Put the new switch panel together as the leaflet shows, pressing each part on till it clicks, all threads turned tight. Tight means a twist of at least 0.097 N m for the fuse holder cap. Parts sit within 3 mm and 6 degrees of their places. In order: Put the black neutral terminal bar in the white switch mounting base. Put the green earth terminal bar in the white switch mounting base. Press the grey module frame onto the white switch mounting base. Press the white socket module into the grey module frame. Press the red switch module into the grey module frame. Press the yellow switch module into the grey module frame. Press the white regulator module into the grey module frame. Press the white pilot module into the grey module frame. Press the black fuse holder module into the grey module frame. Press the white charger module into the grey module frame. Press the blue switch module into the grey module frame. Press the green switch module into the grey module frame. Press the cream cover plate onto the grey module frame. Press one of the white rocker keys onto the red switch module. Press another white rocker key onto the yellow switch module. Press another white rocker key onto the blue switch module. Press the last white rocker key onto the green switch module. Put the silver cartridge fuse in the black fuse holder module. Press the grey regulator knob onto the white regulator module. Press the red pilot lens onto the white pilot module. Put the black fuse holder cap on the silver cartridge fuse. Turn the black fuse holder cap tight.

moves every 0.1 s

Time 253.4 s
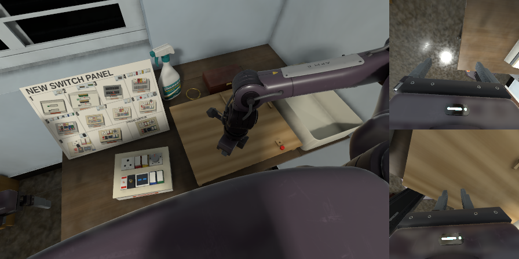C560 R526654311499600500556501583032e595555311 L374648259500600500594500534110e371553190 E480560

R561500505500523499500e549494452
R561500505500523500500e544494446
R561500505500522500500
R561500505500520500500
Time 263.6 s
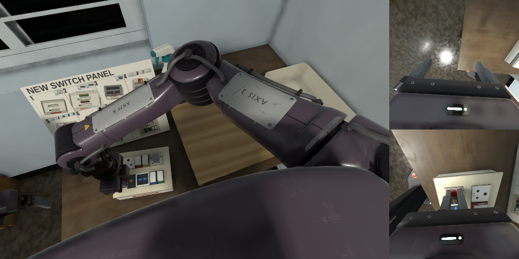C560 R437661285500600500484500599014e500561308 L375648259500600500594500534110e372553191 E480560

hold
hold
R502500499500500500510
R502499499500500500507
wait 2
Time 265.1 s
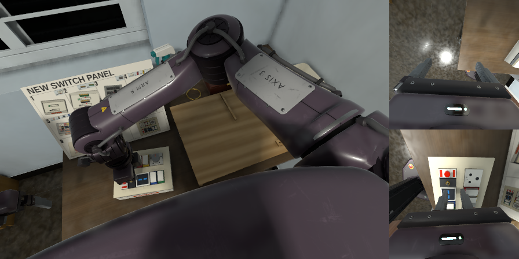C560 R449654292500600500471500596030e509555316 L375648259500600500594500534110e372552191 E480560

R550498531500479500500
R551499532500475500500
R550500532500473500500
R550500532500472500500e543480511
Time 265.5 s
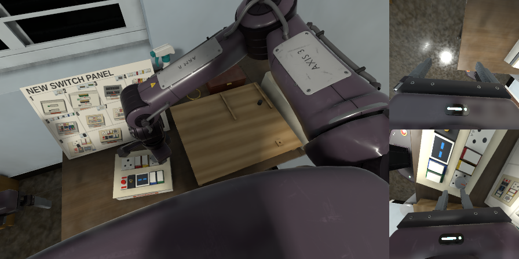C560 R470654306500600500437500577030e529548325 L375648259500600500594500534110e372553190 E480560

R551499532500470500500e543480507
R551499532500468500500e544482504
R551500531500467500500e545490501
R550499532501466500500e554505499
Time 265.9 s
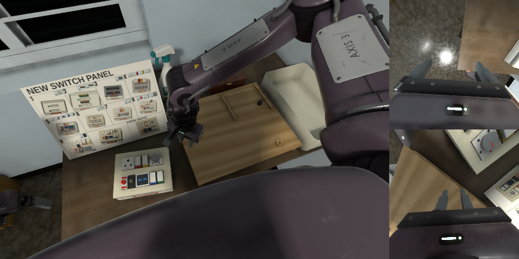C560 R492654321500600500408500538030e550541327 L375648259500600500594500534110e372553191 E480560

R551499533501465500500e556511495
R552500532500465499500e552509491
R551500532500465499500e547509488
R550500532500465500500e544509485
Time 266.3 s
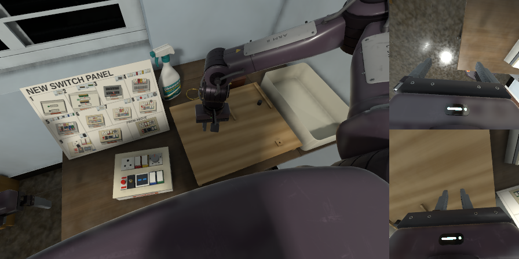C560 R515654335500600500401500486030e574545323 L374648259500600500594500534110e371553190 E480560

R551500532500466500500e538506484
R551499532501467500500e531505484
R550499532501468500500e526505485
R550500532500469500500e523506486
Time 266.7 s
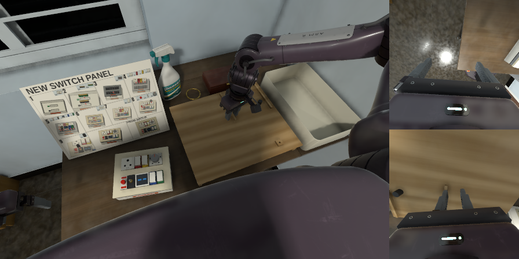C560 R537654350500600500420500440030e589547315 L374648259500600500594500534110e371553190 E480560

R551499532500471500500e516501489
R550500531500474500500
R548499531501476500500e506504495
R544500528501480499500
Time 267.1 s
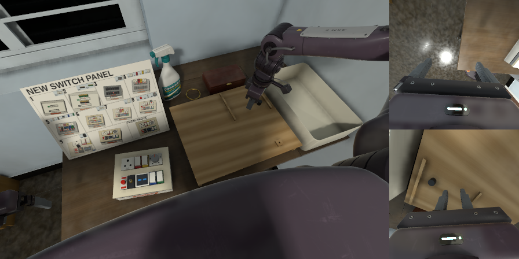C560 R559654364500600500448500415030e596548311 L374648259500600500594500534110e371553190 E480560

R538501524501485500500
R527503517500490500500
R517506510500495499500
R508505504
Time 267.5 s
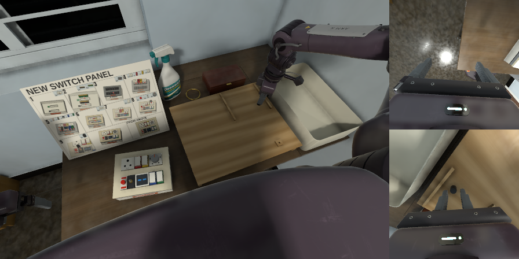C560 R569656371500600500459500409030e595549311 L374648259500600500594500534110e371553190 E480560

R502501500501499500500
hold
hold
hold
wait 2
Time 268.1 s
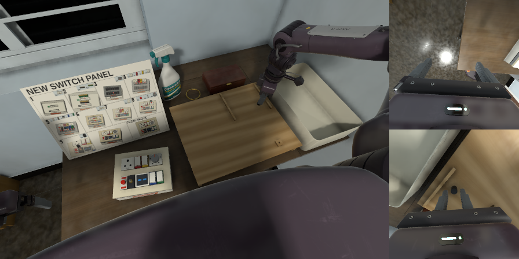C560 R569657371500600500460500408030e595550311 L374648259500600500594500534110e371553190 E480560

R499499499
hold
hold
hold
R501502499
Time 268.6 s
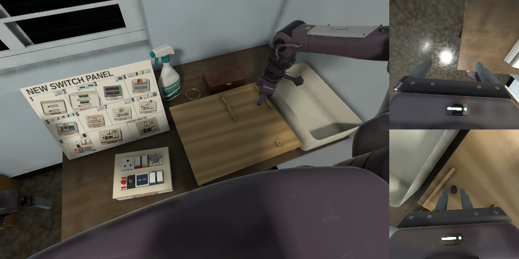C560 R569657371500600500460500408030e595550311 L374648259500600500594500534110e371553190 E480560

R501504499
R501505499
R500506499
R500505500
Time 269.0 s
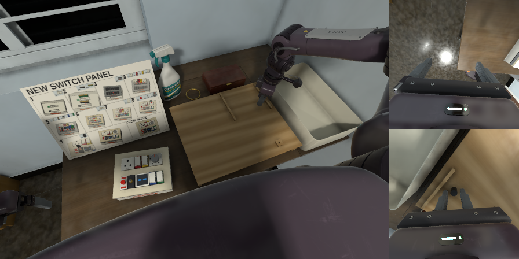C560 R569659371500600500460500408030e594551312 L374648259500600500594500534110e371553190 E480560

R500503500
R501502499
hold
hold
R500499499
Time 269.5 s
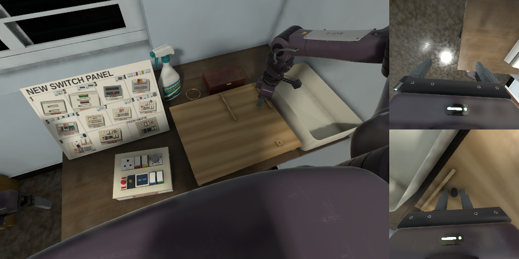C560 R569660371500600500460500408030e594551312 L374648259500600500594500534110e371553190 E480560

R500499499500500500470
hold
hold
hold
hold
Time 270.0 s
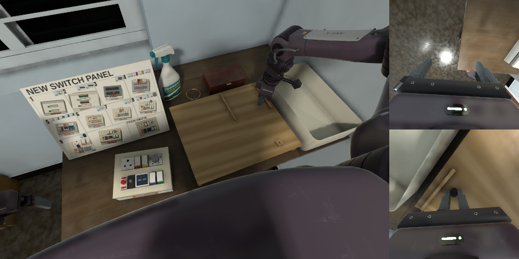C560 R569660371500600500460500408017e594551312 L374648259500600500594500534110e371553190 E480560

hold
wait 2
R498489498
R494479495
R483478487500497500500
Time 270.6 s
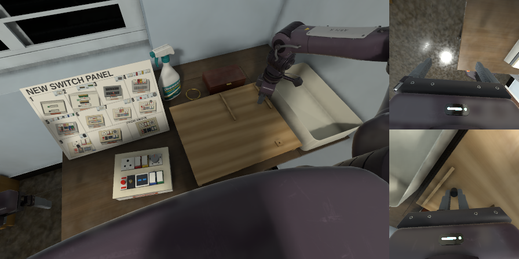C560 R568656370500600501460500408017e595549311 L374648259500600500594500534110e371553190 E480560

R470482478500492500500
R460489472500488500500
R454496468499485500500e492496506
R452499467499482500500e487495510
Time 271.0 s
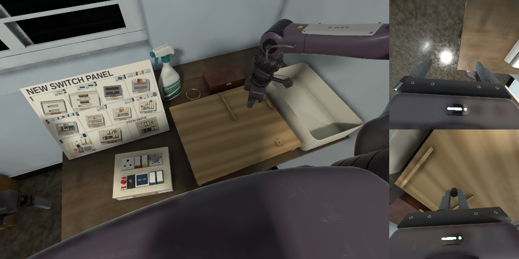C560 R551651359500600500476500403017e596547311 L374648259500600500594500534110e371553190 E480560

R452499467500480500500e484495512
R452500466500478500500e481497514
R453500466500477500500
R452500466500476501500
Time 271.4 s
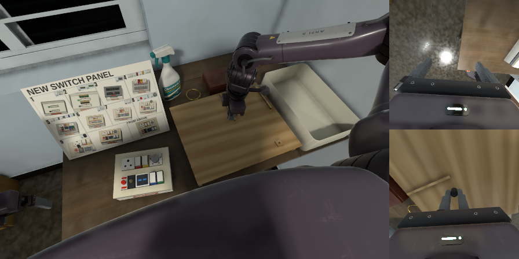C560 R529651345500600501510501400017e588546316 L374649259500600500594500534110e371553191 E480560

R453500466499475501500
R453499467499474500500
R453499467500474500500e456496517
R453500467500474500500
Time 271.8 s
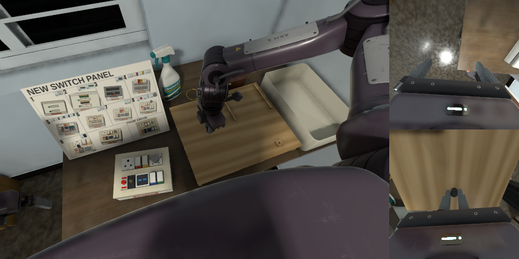C560 R508652330500600500548500412017e572546324 L374649259500600500594500534110e371553191 E480560

R453499467500474500500
R453500467500474501500
R453499467500474501500
R454499467500475500500
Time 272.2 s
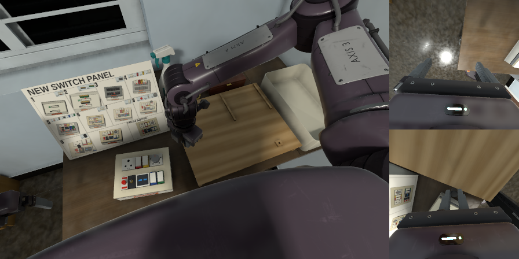C560 R487652315500600500579500438017e550546327 L375649259500600500594500534110e372553191 E480560

R453499467500476500500
R453500467500477501500
R453499467500479501500
R454499467500481500500
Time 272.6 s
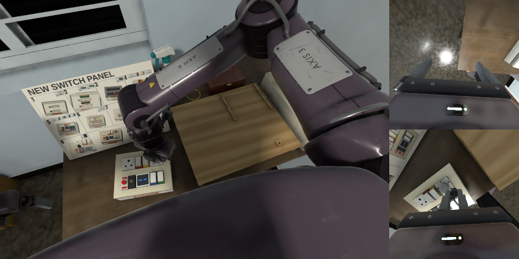C560 R468652303500600500594500466017e526548324 L375649259500600500594500534110e372553191 E480560

R455499468500482500500
R459500471500485501500
R466500476500489501500
R476502482500493501500
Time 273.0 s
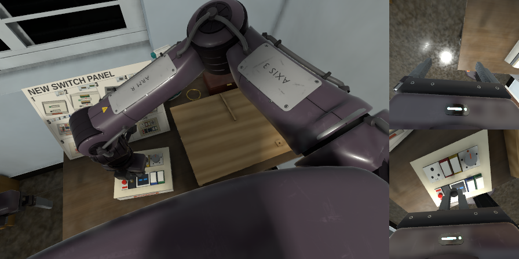C560 R447652288500600500600500493017e507549315 L375649259500600500594500534110e372553191 E480560

R485504489500496501500
R493503494
R499501498
hold
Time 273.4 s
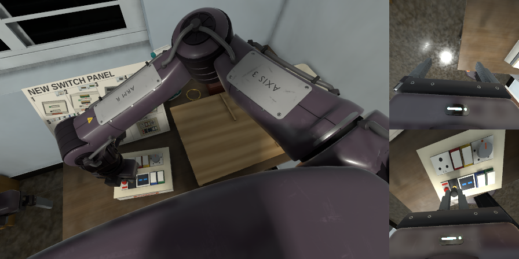C560 R442654285500600500600500496017e503550312 L375649259500600500594500534110e372553191 E480560

hold
hold
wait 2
R502499500
hold
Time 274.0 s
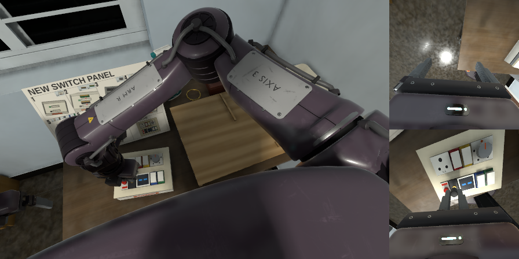C560 R442654285500600500600500496017e503550312 L375649259500600500594500534110e372553191 E480560

hold
hold
R502501499
R502502499
R501504500
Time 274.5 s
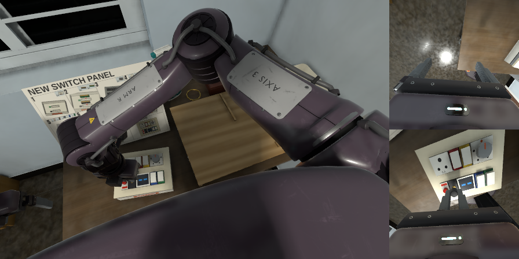C560 R443654285500600500600500496017e503551312 L375649259500600500594500534110e372553191 E480560

R501506500
R501507499500500500500
R501506499
R501504499
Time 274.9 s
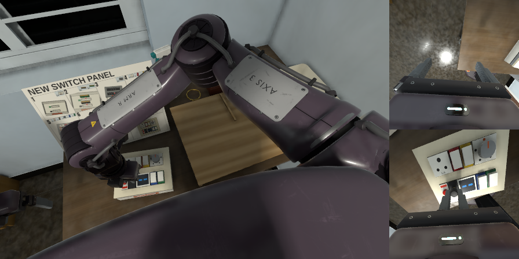C560 R443657285500600500600500496017e502552311 L375649259500600500594500534110e372553191 E480560

R501503499
R501501500
hold
R501501501
R502501502
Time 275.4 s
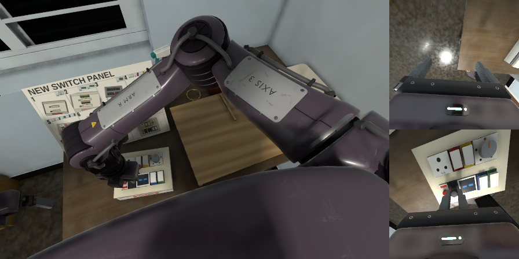C560 R442658285500600500600500496017e502553311 L375649260500600500594500534110e372553191 E480560

R502501501
R502501500
R502500499
R501499499
hold
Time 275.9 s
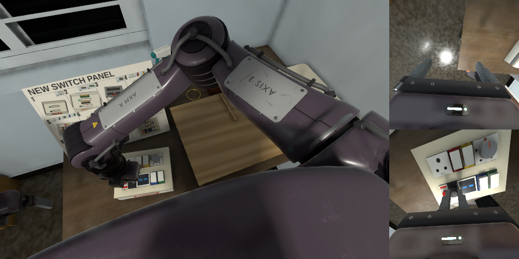C560 R443659286500600500600500496017e502553311 L375649259500600500594500534110e372553191 E480560

hold
R501501499500510500500
R501502499500522500500
R501502499500536500500
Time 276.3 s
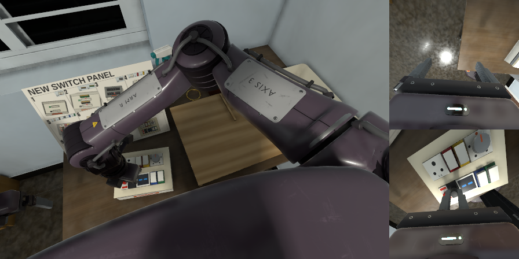C560 R442659286500600500596500473017e502555312 L375649259500600500594500534110e372553191 E480560

R501502499500547500500
R501502499500552501500
R501502499500553501500
R501502499499553501500
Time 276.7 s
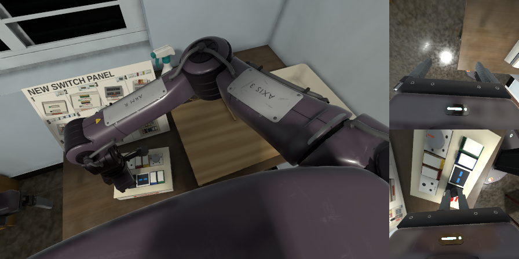C560 R442659286500600500549500413017e505562312 L375649259500600500594500534110e372553191 E480560

R501502499500553500500
R501502499500553500500e500508498
R501502499500553501500e500504499
R501502499500553501500e499503499
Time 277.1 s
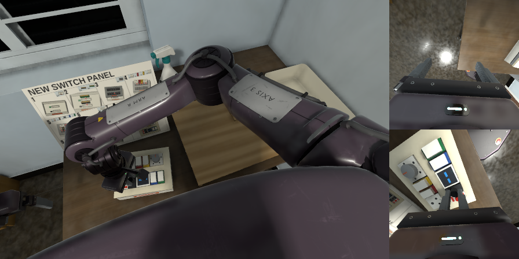C560 R442659286500600501471501404017e506566313 L375649259500600500594500534110e372553191 E480560

R501502499500553500500e499500499
R501502499500553500500e499500499
R501502499500553500500e499500499
R501502499500553501500e500504499
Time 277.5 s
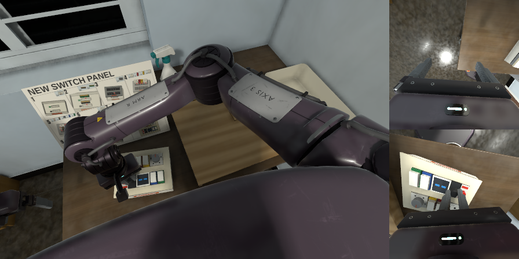C560 R442659286500600501411501454017e506566312 L375649259500600500594500534110e372553191 E480560

R501502499500553501500e499502499
R501502499499553500500e499501499
R501502499499553500500e499501499
R501502499500553500500e499500499
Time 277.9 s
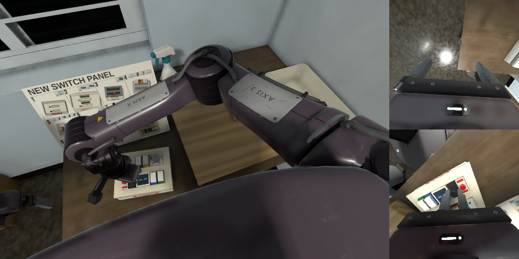C560 R442659286500600500405500532017e506566313 L375649259500600500594500534110e372553191 E480560

R501502499500553500500e500502499
R501502499500553500500e500502499
R501502499500553500500e500503499
R501502499500553500500e499500499
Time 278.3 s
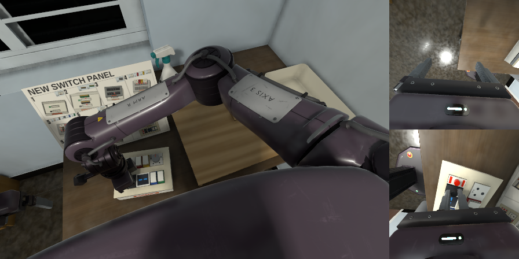C560 R442659286500600500449500586017e506566312 L375649259500600500594500534110e372553191 E480560

R501502499500553501500e499502499
R501502499500553500500e500502499
R501502499500552500500
R501502499500543500500e500503499
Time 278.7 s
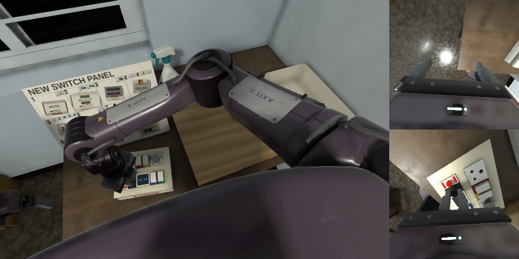C560 R442659286500600500533499594017e506568312 L375649259500600500594500534110e372553191 E480560

R501502499500532501500e498496500
R501502499500518501500
hold
hold
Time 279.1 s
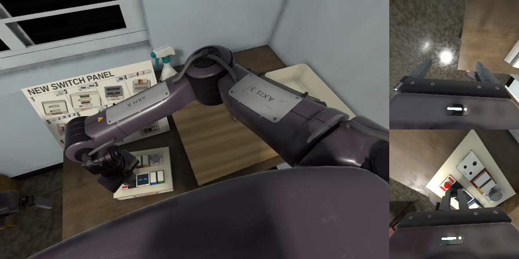C560 R442659286500600501553500585017e506566313 L375649259500600500594500534110e372553191 E480560

R501500499499501500510
R501499499500501500507
hold
hold
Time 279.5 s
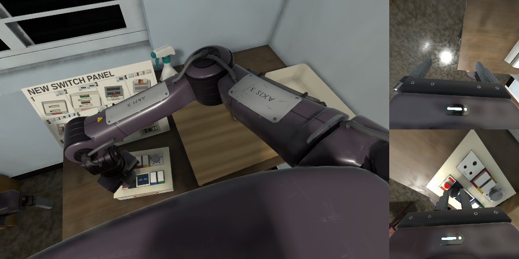C560 R443659285500600501554499584023e506566312 L375649259500600500594500534110e372553191 E480560

hold
hold
hold
R501499500500490500500
R501499500500478500500
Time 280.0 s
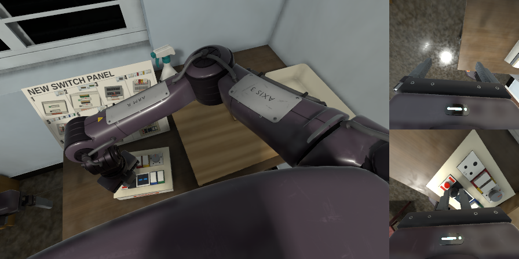C560 R442659286500600500548500587024e506566312 L375649259500600500594500534110e372553191 E480560

R501499499500465500500
R502499499500454500500e495485499
R501499499500450500500
R501500499500450500500e493482497
